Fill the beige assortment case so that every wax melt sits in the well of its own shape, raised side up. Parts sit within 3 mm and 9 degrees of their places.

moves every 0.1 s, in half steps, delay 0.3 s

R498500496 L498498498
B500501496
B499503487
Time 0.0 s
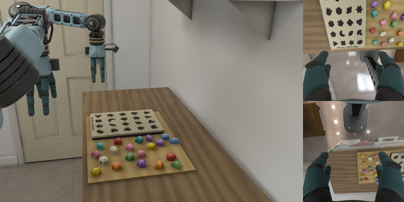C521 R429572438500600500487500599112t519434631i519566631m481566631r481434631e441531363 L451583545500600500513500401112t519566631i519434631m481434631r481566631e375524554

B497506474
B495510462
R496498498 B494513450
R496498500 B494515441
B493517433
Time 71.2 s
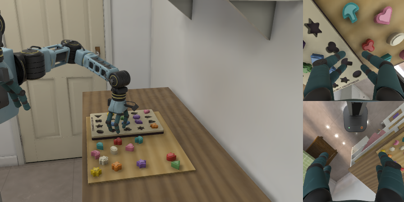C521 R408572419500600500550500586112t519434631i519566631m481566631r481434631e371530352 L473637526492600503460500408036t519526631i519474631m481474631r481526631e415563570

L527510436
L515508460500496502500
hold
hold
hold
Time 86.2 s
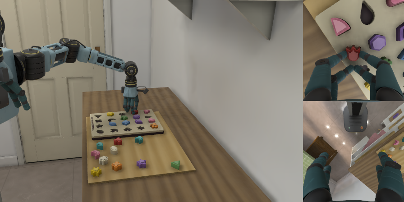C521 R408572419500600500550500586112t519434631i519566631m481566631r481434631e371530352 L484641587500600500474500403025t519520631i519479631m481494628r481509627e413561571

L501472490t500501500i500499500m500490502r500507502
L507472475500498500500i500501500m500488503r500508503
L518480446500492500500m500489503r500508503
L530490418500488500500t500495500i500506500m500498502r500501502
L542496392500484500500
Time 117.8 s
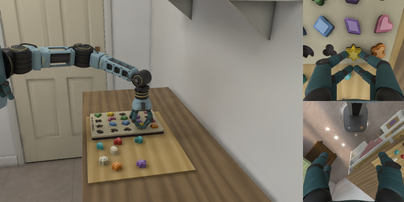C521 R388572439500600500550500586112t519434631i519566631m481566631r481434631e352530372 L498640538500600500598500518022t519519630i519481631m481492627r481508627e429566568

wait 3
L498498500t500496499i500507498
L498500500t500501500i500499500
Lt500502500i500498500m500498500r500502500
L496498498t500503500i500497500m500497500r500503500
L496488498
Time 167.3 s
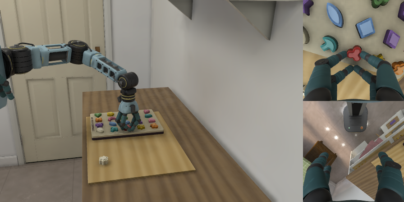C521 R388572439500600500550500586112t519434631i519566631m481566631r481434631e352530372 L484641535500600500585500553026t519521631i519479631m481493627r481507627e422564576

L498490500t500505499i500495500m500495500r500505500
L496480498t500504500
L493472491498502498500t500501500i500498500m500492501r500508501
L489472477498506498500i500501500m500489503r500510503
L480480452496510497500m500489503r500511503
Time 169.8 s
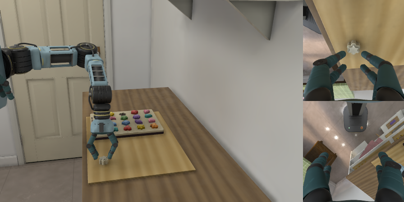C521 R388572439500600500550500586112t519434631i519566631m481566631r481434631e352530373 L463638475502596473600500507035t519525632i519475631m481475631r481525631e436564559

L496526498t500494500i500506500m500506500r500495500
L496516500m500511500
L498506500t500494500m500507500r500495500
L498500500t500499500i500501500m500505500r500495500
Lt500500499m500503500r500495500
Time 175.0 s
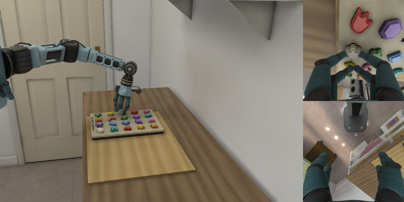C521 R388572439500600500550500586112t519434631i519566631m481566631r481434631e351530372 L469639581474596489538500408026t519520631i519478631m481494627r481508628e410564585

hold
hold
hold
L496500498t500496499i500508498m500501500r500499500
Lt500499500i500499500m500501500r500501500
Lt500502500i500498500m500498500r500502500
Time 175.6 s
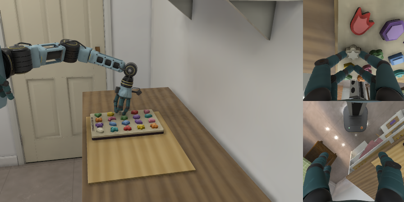C521 R388572439500600500550500586112t519434631i519566631m481566631r481434631e352530372 L469640581474596489538500408026t519520631i519478631m481494627r481508628e410564584

Lt500504500i500496500m500496500r500504500
L498486500t500506500i500495500m500487502r500510502
L496470500t500506500i500495500m500486503r500512503
L491444495500500498500t500502500i500498500m500487503r500511503
L478422488501500494500i500502500m500491502r500508502
L457408475506500483500t500498500
L431404464511500475500t500505500i500497500m500490501r500509501e388508540
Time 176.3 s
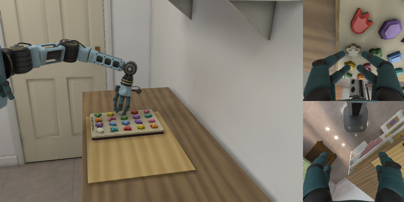C521 R388572439500600500550500586112t519434631i519566631m481566631r481434631e352530372 L469637581474596489539500408038t519526631i519472631m481483630r481518630e410564585

L416410454514500468500t500517500i500484500m500480500r500519500e373512535
L414422452514500466500r500518500e382518522
L431446462511500475500
L455470473506500483500
Lt500501500
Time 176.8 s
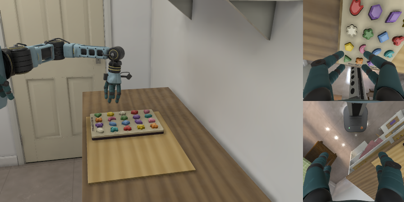C521 R388572439500600500550500586112t519434631i519566631m481566631r481434631e351530372 L459619574490599496538500408052t519535631i519467632m481467631r481532632e392565591

L491496493
hold
hold
hold
hold
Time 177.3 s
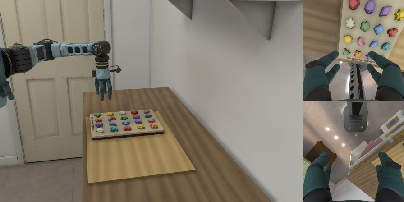C521 R388572439500600500550500586112t519434631i519566631m481566631r481434631e352529372 L452614570500600500538500408068t519542631i519458631m481458631r481542631e379567593

hold
hold
hold
hold
hold
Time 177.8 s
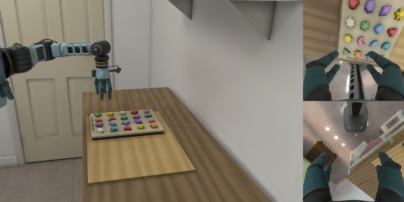C521 R388572439500600500550500586112t519434631i519566631m481566631r481434631e352529372 L452614570500600500538500408068t519542631i519458631m481458631r481542631e379567593

hold
hold
hold
hold
hold
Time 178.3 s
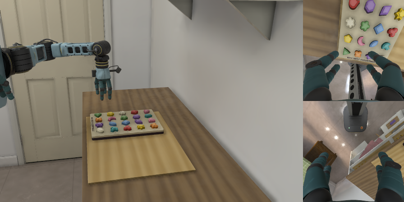C521 R388572439500600500550500586112t519434631i519566631m481566631r481434631e352529372 L452614570500600500538500408068t519542631i519458631m481458631r481542631e379567593

done
